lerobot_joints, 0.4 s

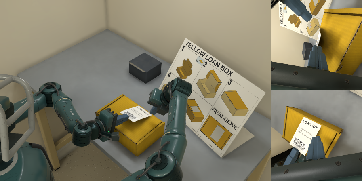R joints 112 26 -106 62 -45 77 0, 575 -87 138, 0 51 -86, 54 -72 -43, 0. L joints 81 11 -82 119 11 -109 -4, 485 -21 120, 95 0 -31, -31 0 -95, 0. Torso joints 251. Base. Camera -74 -626 1006, 53 52 -67, 70 -71 0
{"right_j1.pos": 111.8, "right_j2.pos": 25.7, "right_j3.pos": -105.5, "right_j4.pos": 62.1, "right_j5.pos": -44.6, "right_j6.pos": 77.3, "right_j7.pos": -0.2, "right_grip.pos": 0, "left_j1.pos": 80.5, "left_j2.pos": 11.1, "left_j3.pos": -82.5, "left_j4.pos": 119.0, "left_j5.pos": 10.8, "left_j6.pos": -108.6, "left_j7.pos": -3.9, "left_grip.pos": 0, "t1.pos": 251.3, "forward.pos": 0.0, "left.pos": 0.0, "turn_left.pos": 0.0}

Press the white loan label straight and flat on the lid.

{"right_j1.pos": 110.3, "right_j2.pos": 20.4, "right_j3.pos": -107.1, "right_j4.pos": 62.3, "right_j5.pos": -44.2, "right_j6.pos": 71.9, "right_j7.pos": 2.7, "right_grip.pos": 0, "left_j1.pos": 78.9, "left_j2.pos": 10.9, "left_j3.pos": -84.7, "left_j4.pos": 120.0, "left_j5.pos": 8.7, "left_j6.pos": -109.3, "left_j7.pos": -2.1, "left_grip.pos": 0, "t1.pos": 252.4, "forward.pos": 0.2, "left.pos": 0.1, "turn_left.pos": 0.0}
